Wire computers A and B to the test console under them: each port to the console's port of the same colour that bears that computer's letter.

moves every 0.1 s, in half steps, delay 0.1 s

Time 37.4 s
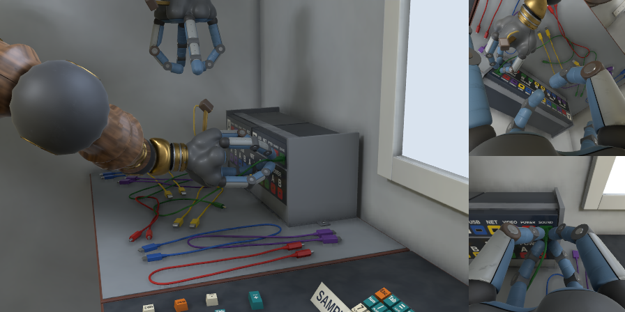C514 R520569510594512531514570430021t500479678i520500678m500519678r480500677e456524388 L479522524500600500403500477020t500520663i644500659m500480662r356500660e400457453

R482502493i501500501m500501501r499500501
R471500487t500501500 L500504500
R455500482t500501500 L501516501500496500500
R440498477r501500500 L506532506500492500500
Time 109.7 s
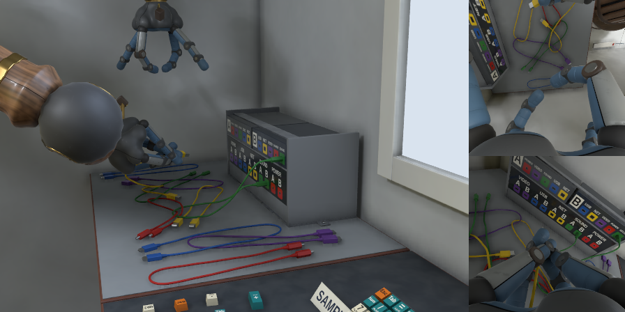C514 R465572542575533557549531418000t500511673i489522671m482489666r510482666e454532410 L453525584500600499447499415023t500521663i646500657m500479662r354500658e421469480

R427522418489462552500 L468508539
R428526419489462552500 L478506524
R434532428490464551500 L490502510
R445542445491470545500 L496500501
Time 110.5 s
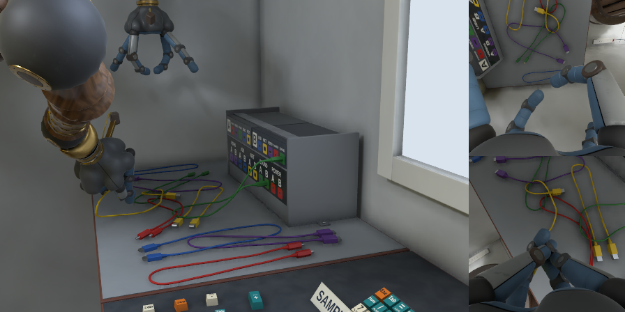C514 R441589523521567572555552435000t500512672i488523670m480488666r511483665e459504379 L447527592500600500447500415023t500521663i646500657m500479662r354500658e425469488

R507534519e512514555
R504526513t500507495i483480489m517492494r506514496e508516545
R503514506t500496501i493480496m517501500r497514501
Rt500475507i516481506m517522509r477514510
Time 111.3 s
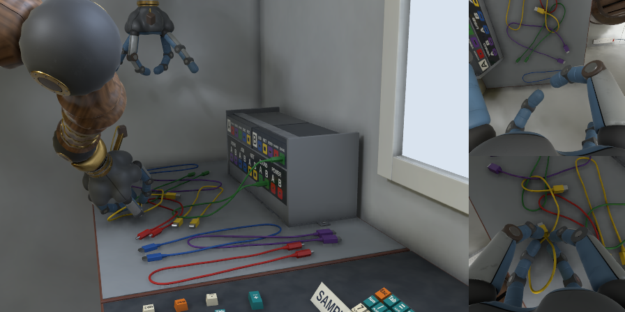C514 R443597528520567571555552435031t500474679i521503678m496525677r473495678e461507387 L447527592500600500447500415023t500521663i646500657m500479662r354500658e425469487

R500498497t500498500m503503501r499503501
Rt500506499i502499500m500495500r504500500
R499498499t500505500
Rt500502500
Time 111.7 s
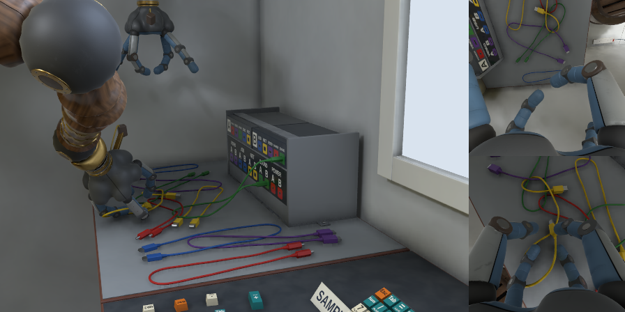C514 R443597528520567571555552435045t500468679i530500679m500533679r468500679e461506387 L447527592500600500447500415023t500521663i646500657m500479662r354500658e425469487

R500498497
hold
hold
hold
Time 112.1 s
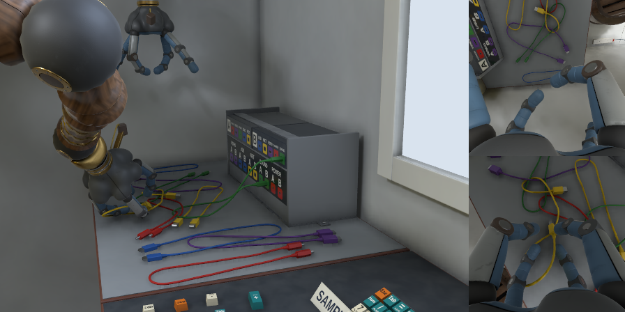C514 R443596528520567571555552435043t500469679i531500679m500531679r469500679e461506387 L447527592500600500447500415023t500521663i646500657m500479662r354500658e425469487

R495490486
R492476472 L499502496
R490466457 L500510486501506499500
R487460452 L501524475501512499500
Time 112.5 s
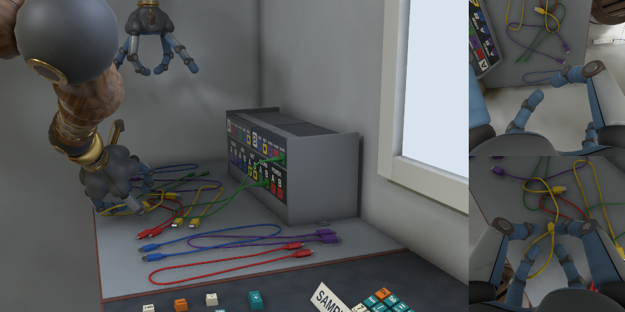C514 R442592525520567571555552435043t500469679i531500679m500531679r469500679e461504384 L447527592500600500446500416023t500521663i646500657m500479662r354500658e425469487

R493460446501502499500 L501540458500522500500
R504462444504506496500t500497500i503500500m500502500r498500500e490482460 L504556444500530500500
R525466434510512493500t500494500i507500500m500506500r494500500e469510433 L506572431500538500500
R546468420514518489500e454518414 L505582421501546501500
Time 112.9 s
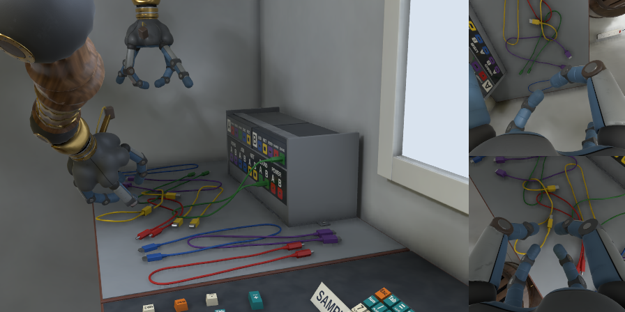C514 R442583513524565572554553434045t500467679i532500679m500532679r468500679e458497372 L448537583500600500432500427023t500521663i646500657m500479662r354500658e421474480

R560468409519522488500e445510411 L505586415500548500500
R567466405520524486500e433516407 L507588415500548500500e468546458
R570466405522526485500 L507590415501548499500e467548460
R571466404520528483500 L506588417499548499500e465550461
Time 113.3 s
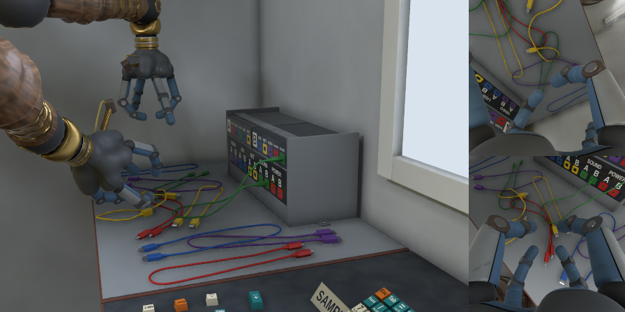C514 R456575494542552574548557433055t500463679i537500679m500537679r463500679e443500347 L449557565500600500410500457023t500521663i646500657m500479662r354500658e413485466

R570466402520528483500 L505586418499548499500e464552465
R571468404522526485500 L506584420500546500500e464550471
R571468404522526485500 L506576428500542500500e468542475
R571466404522528485500 L506564439499534499500
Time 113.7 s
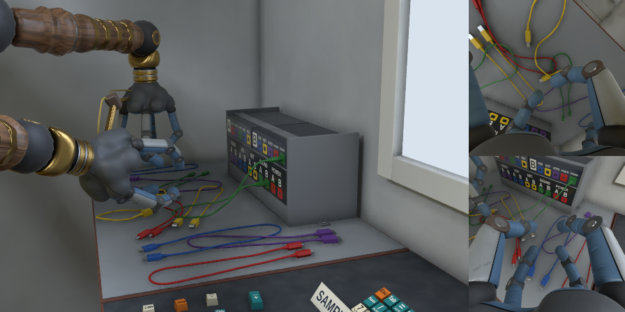C514 R472567473561536570541562433055t500463679i537500679m500537679r463500679e416509325 L450575547500600500400500491023t500521663i646500657m500479662r354500658e401496454

R570466405522528482500 L505546456499524499500
R568468407520526483500 L502530470500516500500
R561472416519524485500e416568505 L499516484500508500500
R552476430516522488500e436564514
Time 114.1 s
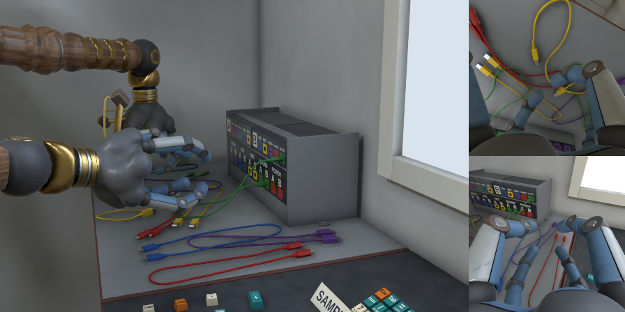C514 R487558453577518561535567435055t500463679i537500679m500537679r463500679e390521318 L451584539500600500400500508023t500521663i646500657m500479662r354500658e395502450

R538482447513516490500e460550516
R525488462509510495500e483532514
R512496480504506496500e501516510 L500500497
R503500492e514504506
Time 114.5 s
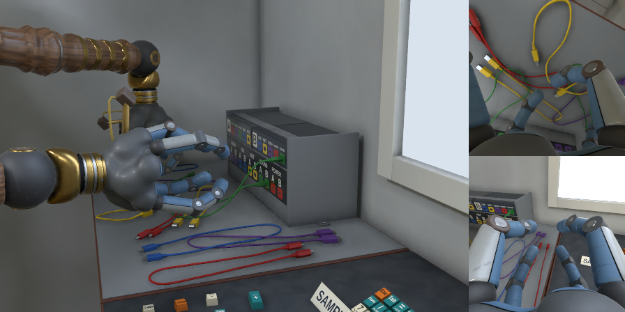C514 R495554443584509554533570437055t500463679i537500679m500537679r463500679e376532320 L451584539500600500400500509023t500521663i646500657m500479662r354500658e395503450

Re520500503
hold
L499502496501502499500t500499500m500501500
L499510493500512500500t500497498i498500502m500505497r501500501
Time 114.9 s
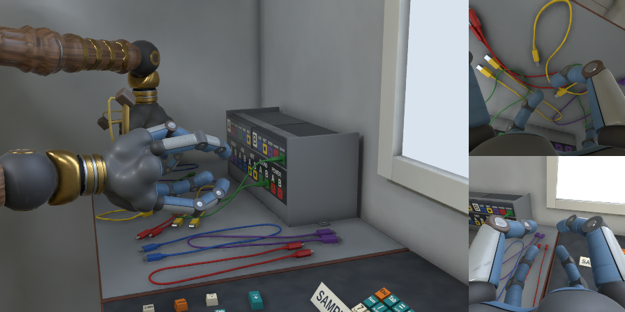C514 R495554442584509553533570437055t500463679i537500679m500537679r463500679e375533320 L451584539500600500400500509023t500521663i646500657m500479662r354500658e395503450

L499522487500524500500t500499500i501500500m500501500r500500499
L499538479500538500500t500496498i498500502m500505497r502500501
L498550472500550500500t500501501i500500499m500498502r499500499e487538504
L496554470500554500500t500501501i501500499m500499502e483542502
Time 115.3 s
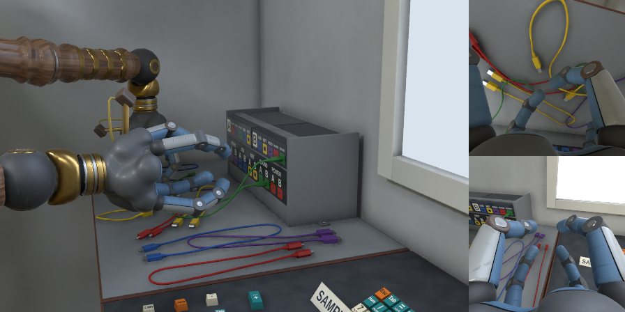C514 R495554442584509553533570437055t500463679i537500679m500537679r463500679e375533320 L451589536500600500403500526018t500519662i646500658m500482661r356500659e392507449

L496554470501554499500i505500496e482544504
L498546474501544499500i503500497m500499501
L499534482500530500500i502500498
L499526490500516500500
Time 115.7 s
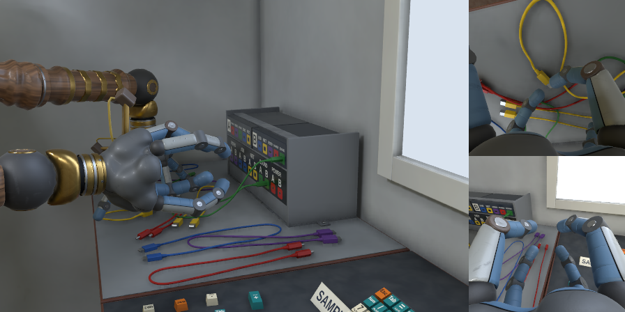C514 R495554442584509553533570437055t500463679i537500679m500537679r463500679e375533320 L451601530500600500422500563020t500520663i645500658m500481663r354500657e386516448

L499522496499508499500
L499520496
L499518499t500497500m500503500
L499512499t500495500m500505500
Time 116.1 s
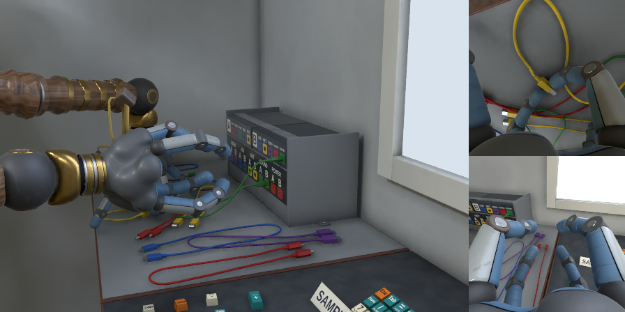C514 R495554442584509553533570437055t500463679i537500679m500537679r463500679e375533320 L451606530500600500426501567020t500520663i646500657m500480663r354500657e385519448

L499506499t500495500m500505500
L499506496t500495500m500505500
Lt500495500m500505500
L499506499t500498498i499500501m500504497r501500501
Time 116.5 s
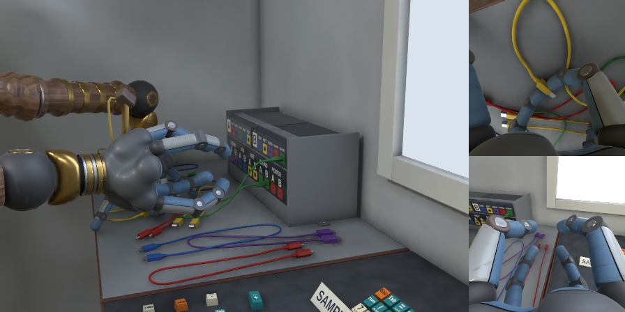C514 R495554442584509553533570437055t500463679i537500679m500537679r463500679e375533320 L451607530501600500426501567009t500514663i646500657m500485663r354500657e384520449

L499508499t500493493i494500505m500513489r506500505
Lt500487488i493500506m500521481r507500506
L499502499t500486489i492500506m500522482r508500506
L499492499i492500506m500522482r508500506
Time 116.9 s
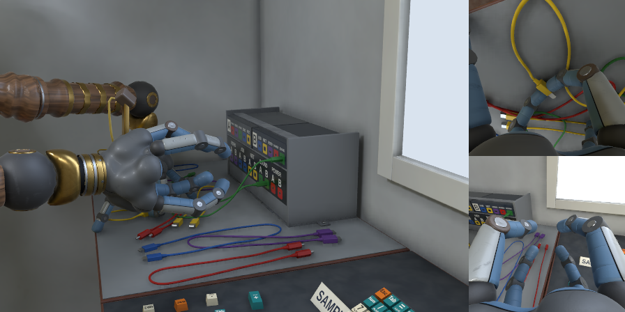C514 R495554442584509553533570437055t500463679i537500679m500537679r463500679e375533320 L451607530501600500426501567006t500513661i641500662m500487661r359500662e384521449

R497502500501500501500 L499482499i492500506r508500506
R489502508505498509500 L499476496i492500506r508500506
R474504519511496514500 L499474496i492500505r508500505e515484505
R457506536518492524500 L500468497i492500505r508500505e517480503
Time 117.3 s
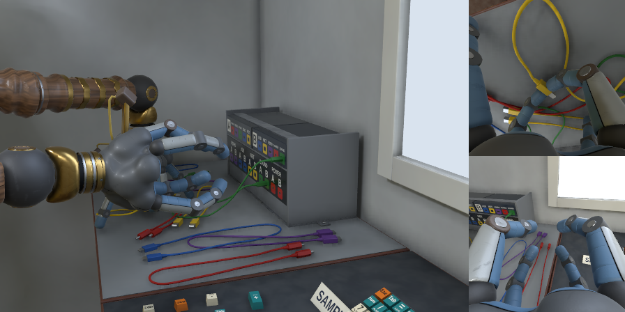C514 R494554444583511554530573439055t500463679i537500679m500537679r463500679e376532320 L451603530501600500426501567006t500512661i632500669m500487661r368500669e384519448

R441508551523490536500 L499458499i492500505r508500505e517478503
R426510568530486546500 L499442499i491500505r509500505e518472502
R416512577537484553500 L500428497e520466500
R411512580538484557500 L501420499501498501500e523464503
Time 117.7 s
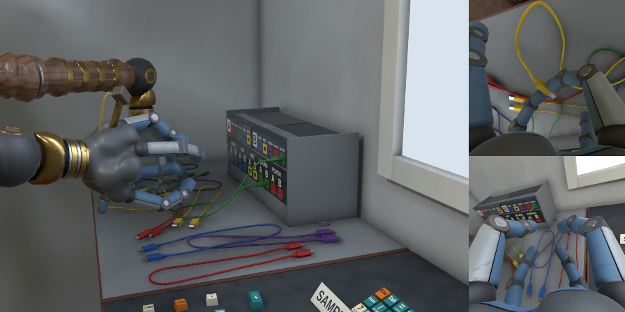C514 R482556455576520562515588454055t500463679i537500679m500537679r463500679e381527318 L451594530501600500426501567006t500512661i623500674m500487661r377500674e386514446

R408512583538482557500 L503416503501494501500i497500501r504500501e527458505
R409512584538482557500 L508416514500486500500e539454515
R409514584540482559500 L515418527500474500500i497500501r503500501e550452527
R411514583538482557500 L525422543500458503500e564448541
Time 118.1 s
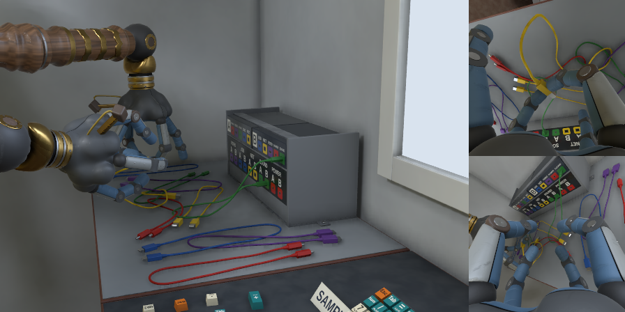C514 R459558477554528580473595485055t500463679i537500679m500537679r463500679e388527320 L452573532501600500421501561006t500512661i617500676m500487661r384500676e389505445

R413514580537482556500 L529430553500450503500e571446551
R424514570533484549500 L526460559500456500500
R435512559529486542500 L521494554500468500500
R451508541521490530500 L512518538500484500500
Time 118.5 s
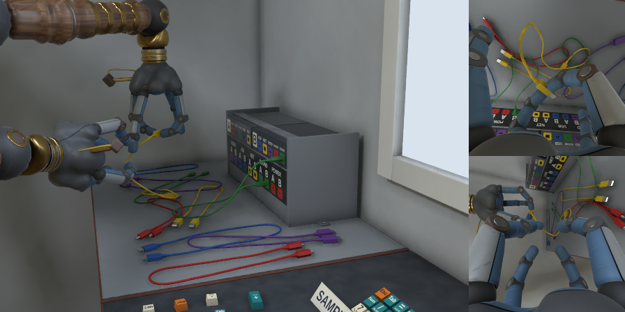C514 R441561495534522591438579504055t500463679i537500679m500537679r463500679e391536327 L458562544500600500405500532006t500512661i616500677m500487661r385500677e400495453

R467508526514492520500 L504526521501496499500
R483504511508496509500 L498520507
hold
hold
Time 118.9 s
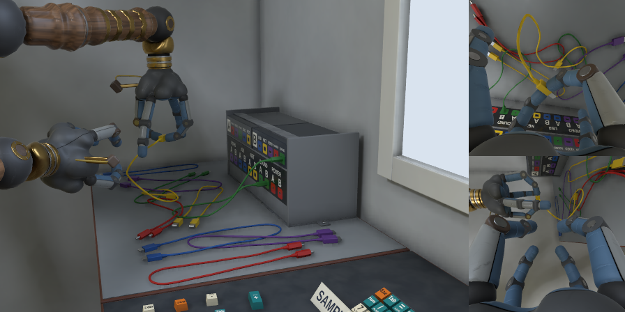C514 R435561500528517595429570508055t500463679i537500679m500537679r463500679e391541330 L459566549500600500404500528006t500512661i616500677m500487661r385500677e404497458

hold
hold
hold
R500504497
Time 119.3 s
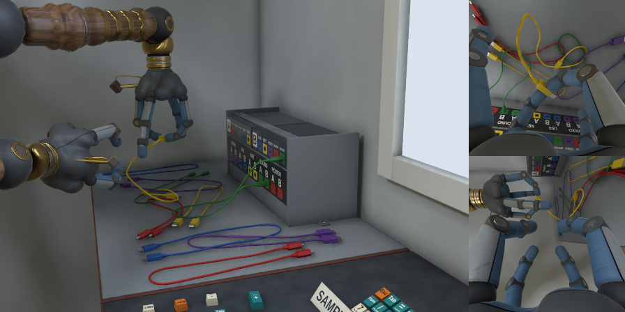C514 R435561500527517595429570508055t500463679i537500679m500537679r463500679e392541330 L459566549500600500404500528006t500512661i616500677m500487661r385500677e404497458

hold
hold
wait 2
Re529500513
Re539492512
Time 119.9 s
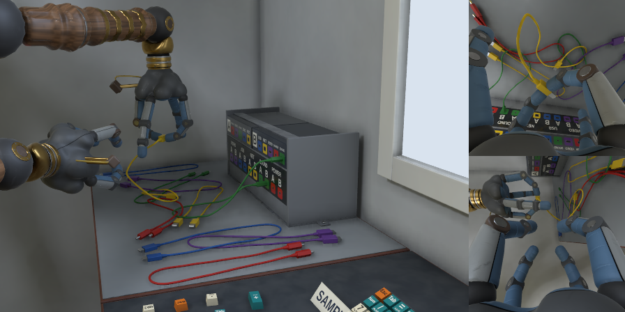C514 R435562500527517595429570508055t500463679i537500679m500537679r463500679e392541331 L459566549500600500404500528006t500512661i616500677m500487661r385500677e404497458

Re541490511
Re541492514
Re544490514
Re546486514
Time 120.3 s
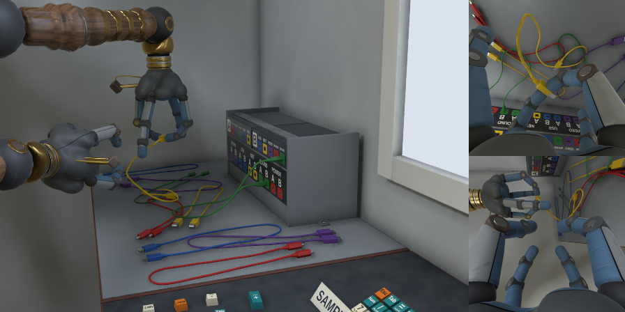C514 R435562500527518595429570507055t500463679i537500679m500537679r463500679e396537330 L459566549500600500404500528006t500512661i616500677m500487661r385500677e404497458

Re548484515
Re551482515
Re556478515
Re560474517
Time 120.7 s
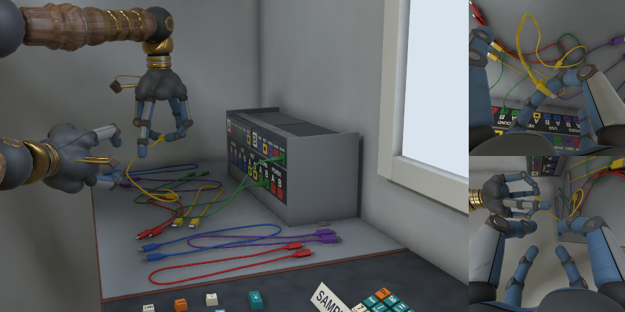C514 R435562500527518595429570507055t500463679i537500679m500537679r463500679e402533330 L459566549500600500404500528006t500512661i616500677m500487661r385500677e404497458

Re565470518
Re570464521
Re576458524
Re583452529
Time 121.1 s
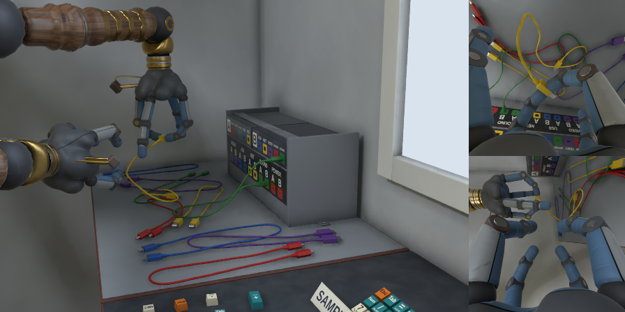C514 R435562501527518595429570507055t500463679i537500679m500537679r463500679e409527330 L459566549500600500404500528006t500512661i616500677m500487661r385500677e404497458

R500502497e590446533
Re595440542
Re599432549
Re602428557
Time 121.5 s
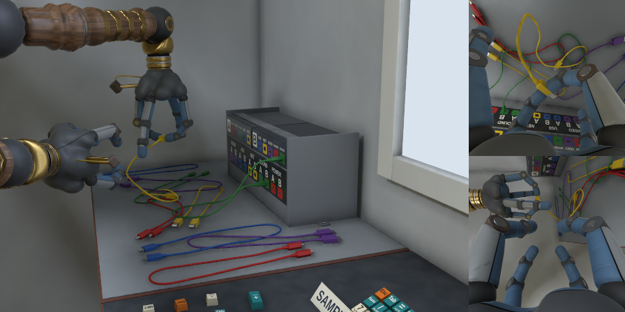C514 R435562501527518595429570507055t500463679i537500679m500537679r463500679e421517333 L459566549500600500404500528006t500512661i616500677m500487661r385500677e404497458

R499502496e580448551
Re546478536
hold
hold
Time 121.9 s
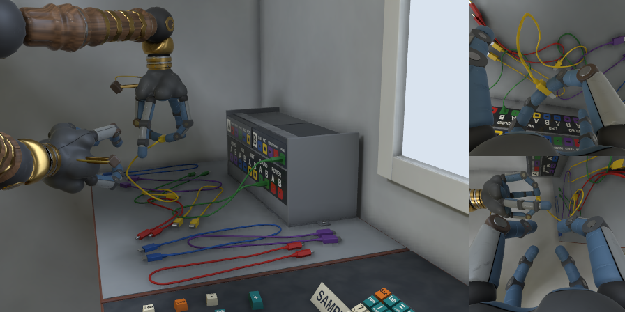C514 R435562501527518595429570507055t500463679i537500679m500537679r463500679e433507338 L459566549500600500404500528006t500512661i616500677m500487661r385500677e404497457

hold
R511494500
R525484503 Lt500489491i499500501m500518485
R541474508 Lt500491493m500516488
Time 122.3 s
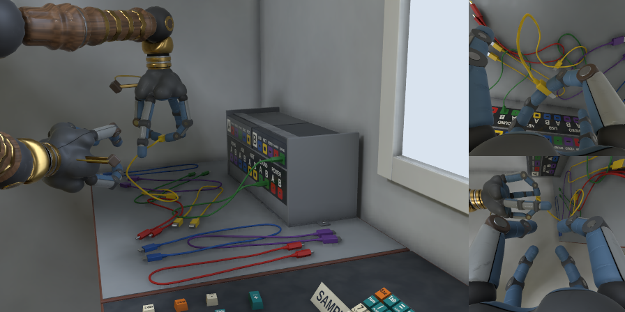C514 R435562501527518595429570507055t500463679i537500679m500537679r463500679e433507338 L459565549500600500404500528006t500512661i616500677m500487661r385500677e404497458

R552468517e549462536 Lt500492494m500513490
R551474545503500500500e571472571 Lt500493495m500512491
R545486579e588490607 Lt500494495m500511492
R543494614e578536622 Lt500494496m500510493
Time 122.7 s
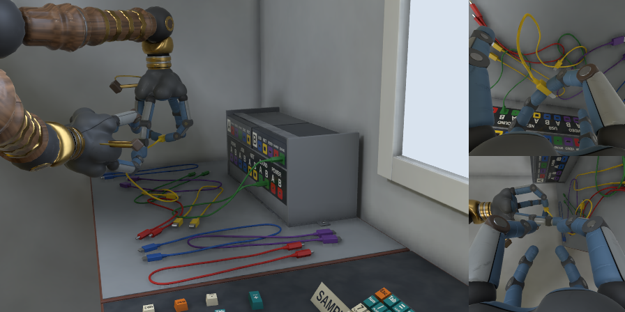C514 R446555507527518595429570507055t500463679i537500679m500537679r463500679e440501343 L459565549500600500404500528006t500513661i615500678m500487661r385500677e404497458

R538500630t500503500i497500500m500497500r503500500e557574626 Lt500495496
R526506602t500505500i494500500m500495500r506500500e544558610 Lm500509494
R514512564t500505500m500495500e538526589
R508522537t500505500i494500500m500495500r506500500e527518568 Lt500495496m500508494
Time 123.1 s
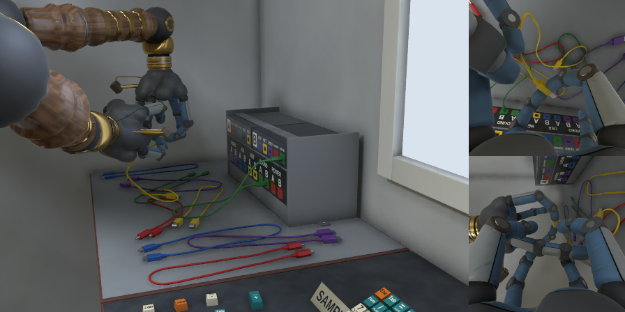C514 R454555532526517595428569507050t500466679i535500679m500535679r465500679e450512363 L459566549500600500404500528007t500513661i615500678m500487661r385500677e404497457

R504532524t500505500i494500500m500495500r506500500e517522556
R505532517500500500500t500505500i494500500m500495500r506500500e512522547
R504528513t500505500i494500500m500494500r506500500e510518540
R503518509t500505500i494500500m500494500r506500500e513508537 Lm500508495
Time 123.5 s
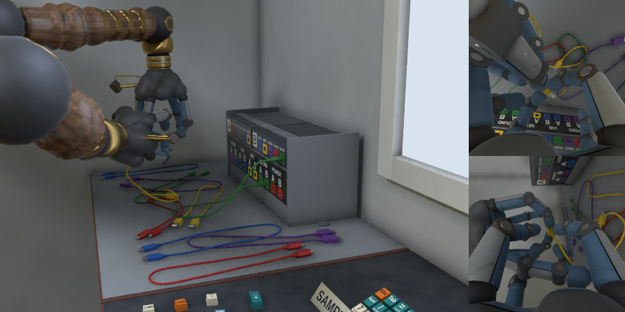C514 R456560539527517595429570508038t500472679i528500679m500529679r472500679e451518371 L459565549500600500404500528007t500513661i615500678m500487661r385500677e404497457

R500510506t500505500i494500500m500494500r506500500e513502534
R501504501t500505500i494500500m500494500r506500500 L500498497
Rt500505499i494500499m500494499r507500499
R500500497t500505500i493500499m500494499r507500499 L499498496
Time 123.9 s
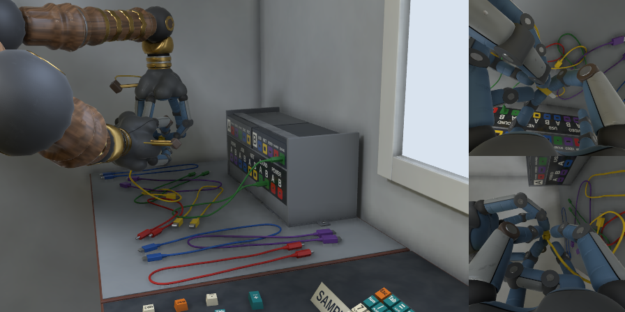C514 R457563541527517595429570508024t500478679i521500680m500522679r479500680e451521372 L459565549500600500404500528007t500513661i615500678m500487662r385500677e404497457

R500498497t500505500i494500499m500494499r506500499 L497498497
R499498499t500504500i495500500m500495500r505500500 L499498499
R500498500t500505500i495500500m500495500r500500499 L499498499
Rt500505500i495500500m500495500
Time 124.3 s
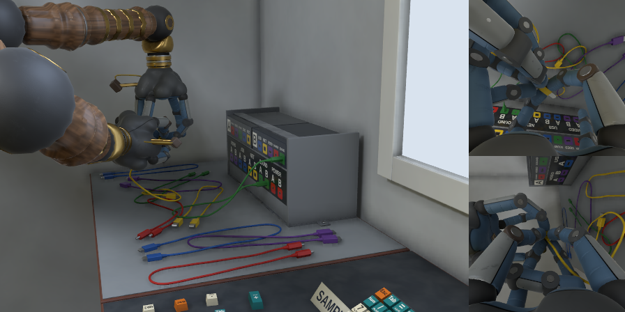C514 R457562541527517595429570508012t500484679i514500679m500516679r485500679e451520373 L459565549500600500404500528007t500513661i615500678m499487662r385500677e404497457

R501500501t500499500i500500499m500495500r499500500 L499498496t500496498m501506496
R500500503t500502499i496500498m500497499r503500500 L499496496t500499499m500502498
R500498503t500507496i490500495m500492495r509500496 Lt500501500m501500500
L499498496m501499500
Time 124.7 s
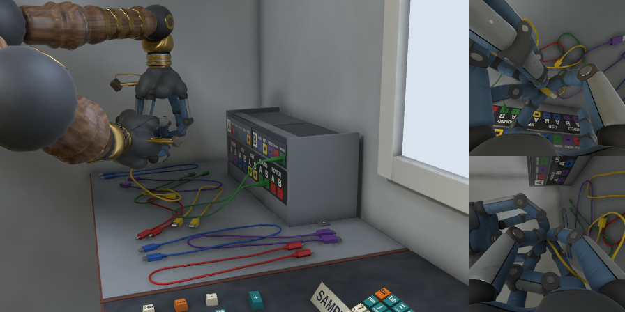C514 R457562541527517595429570508007t500486679i513500679m500512680r485500679e452520373 L459564549500600500404500528008t500514662i615500678m499486662r385500677e404496457

R501498499m500492495 L499498496t500502499m501498499
R500498497t500505497i491500495m501492495r508500496 L499498496t500502499m500497499
Rt500506497i490500494m501491495r509500495 L500496497t500503500m500497500
L501486504i504500498m500497500r496500498
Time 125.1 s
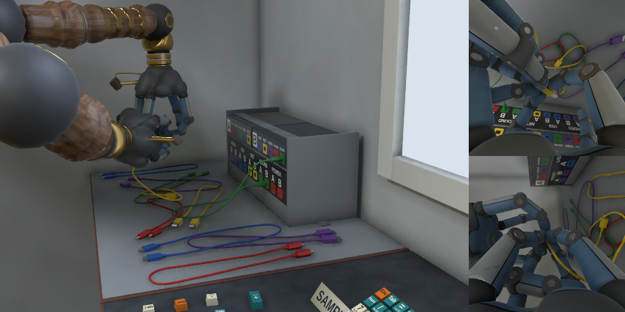C514 R457561542527517595429570508002t500489678i510500679m499511678r488500678e452519374 L459564549500600500404500528012t500515661i615500678m499484662r385500677e404496457

L503476511t500502501i517500491m501498501r485500492
L504466518t500502501i517500491r483500491
L505454523i516500490r483500490e536470538
L506440527i512500491m500499501r486500490e539460540
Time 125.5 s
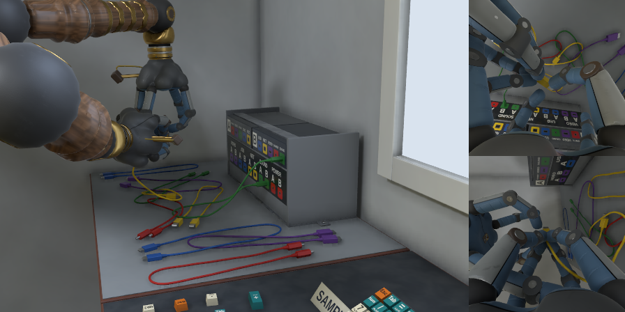C514 R457561542527517595429570508002t500490678i510500679m499511678r488500678e452519374 L460559552500600500404500528018t500519662i629500671m500481662r373500671e406494459

L511430531i510500492r487500490e543458550
L509428533i510500492e543458553
L509434533e540464553
L507450524r498500498e533470546
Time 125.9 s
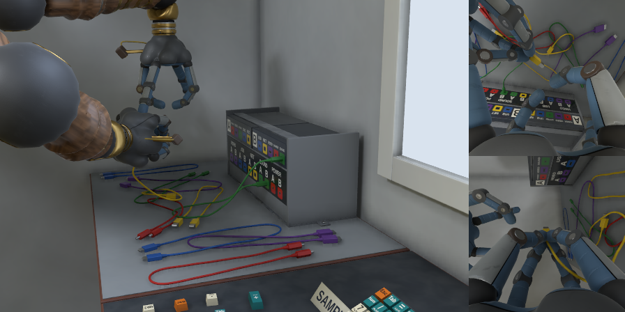C514 R457561542527517595429570508002t500490678i510500679m499511678r488500678e452519374 L462544559500600500404500528019t500519663i642500661m500481663r356500659e412485465

L504466516
L500482506
hold
hold
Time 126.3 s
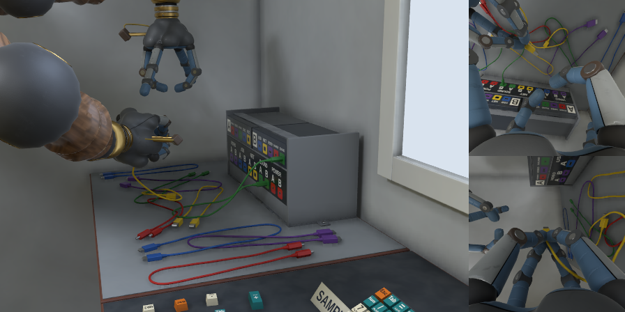C514 R457561542527517595429570508002t500490678i510500679m499511678r488500678e452519374 L463536563500600500404500528019t500519663i646500658m500481663r355500658e415480469

L500502497
R500500497499500493500 L500500497
R500500497489494463500 L502486493500498500500
R497502497480486427500 L503468489500496500500
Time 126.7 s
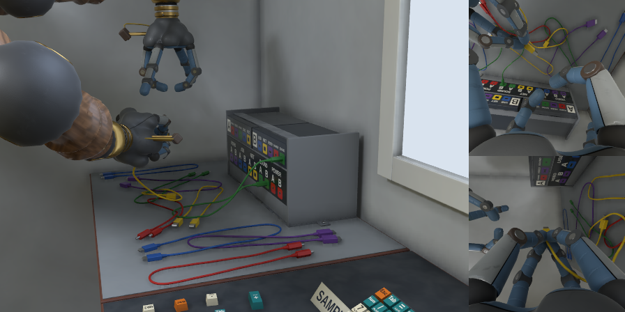C514 R457561542527517595432573506002t500490678i510500679m499511678r488500678e453519374 L463536563500600500404500528019t500519663i646500658m500481663r354500658e415480469

R499500499475484410500i489500494m501490494r510500495 L507448485500482500500
R499500499474484409500t500507496i487500493m501488493r511500494 L509440480500466500500t500502500m500498500e510448516
R500500497475484410500t500508495i486500491m501487492r513500492 L510454479500452500500e508450514
R500500497475482410500t500509495i485500491m501486492r514500492 L509472480500440500500e508474514
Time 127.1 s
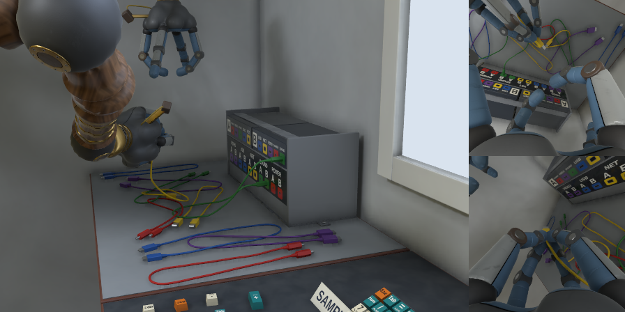C514 R457561542527517595492598484002t500490678i510500679m499511678r488500678e462500384 L465524560500600500400501509021t500521663i646500658m500480663r354500658e414474468

R500502497475484410500 L507488482500434500500e511498517
R500500500476488415500 L507494485500434500500e508480514
R501504504484506446500e511484575 L506502483500434500500e505466511
R504506510495526477500m501486491e502550551 L506500483500434500500e508476514
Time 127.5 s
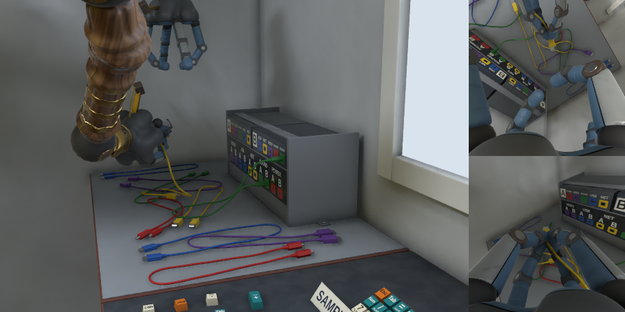C514 R458561542529517594554579470002t500490678i510500679m499511678r488500678e468482400 L467522557500600500408500461023t500521663i646500658m500479663r354500658e413470466

R505510514502544490500e496588568 L506500483500436500500e511496517
R505514520503556492500t500508496i486500492m501487493r512500493 L506500486500436500500e514504520
R507516524504562490500t500509495i485500491m501486491r514500492 L505502487500434500500e514504520
R508518526504564490500 L505502487500434500500e512508516
